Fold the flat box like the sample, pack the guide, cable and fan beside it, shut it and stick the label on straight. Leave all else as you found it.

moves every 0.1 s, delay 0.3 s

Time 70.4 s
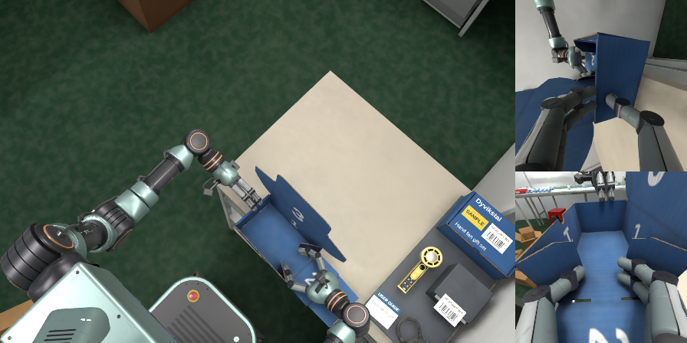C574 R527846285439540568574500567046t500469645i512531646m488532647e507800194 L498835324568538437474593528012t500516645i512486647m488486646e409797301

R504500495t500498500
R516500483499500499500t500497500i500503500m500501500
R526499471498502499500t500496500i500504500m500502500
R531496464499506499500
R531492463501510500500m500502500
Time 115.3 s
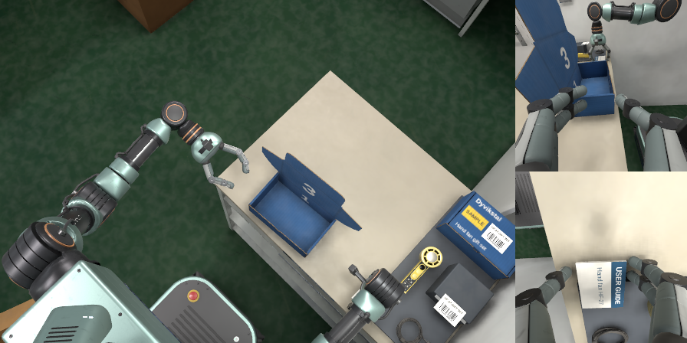C574 R574850264500600500570500571081t500448646i512547647m488546647e517795208 L486820340571531437431514429040t500529645i512472647m488472646e398792312

R500499499t500498500i500497500
R500495499t500501499i500494499m500494499
R499488499500498500500t500505500i500492499m500491499
R497476500500488498500i500495499m500494499
R494466501500477496500t500510499i500493499m500492499
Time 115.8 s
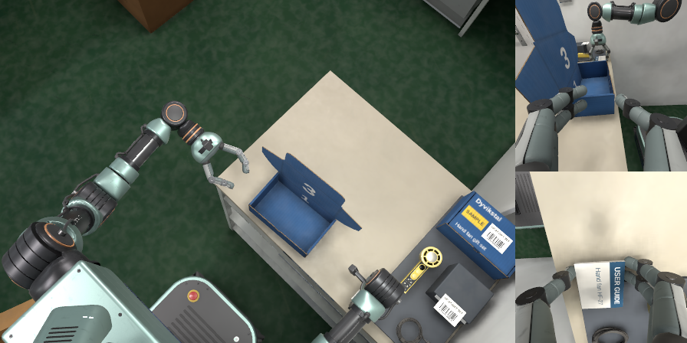C574 R574850264500600500570500571067t500456646i512540647m488540647e517795208 L486820340571531437431514429040t500529645i512472647m488472646e398792312

R490462503499470495500
R487463503499466494500t500510499
R485468503499460493500i500493500
R485475503499457493500
R486485503498457493500
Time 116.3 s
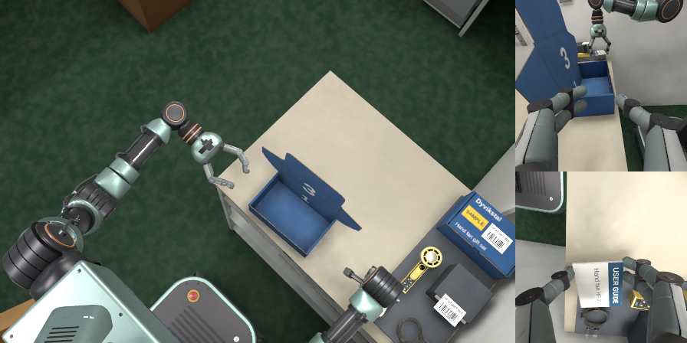C574 R572837264505600500548497588065t500455645i512537646m488537646e515796208 L486820340571531437431514429040t500529645i512472647m488472646e398792312

R486492503498458492500
R486497503499459493500
R488498502499462494500
R493499501499475496500
R497499500500490498500
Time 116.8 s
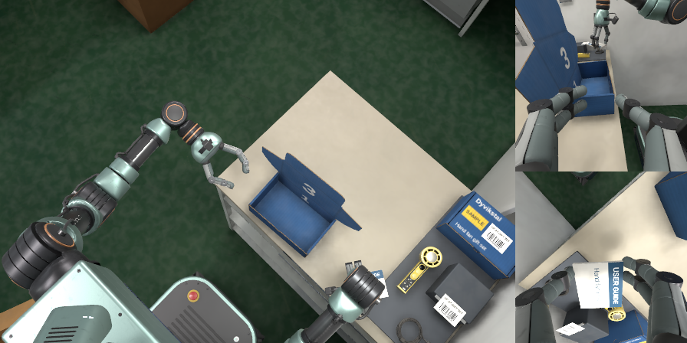C574 R565826267516598506475498597065t500455645i512537647m488537646e505798209 L486820340571531437431514429040t500529645i512472647m488472646e398792312

hold
R500499499
B500501501
B499509511
B496523528
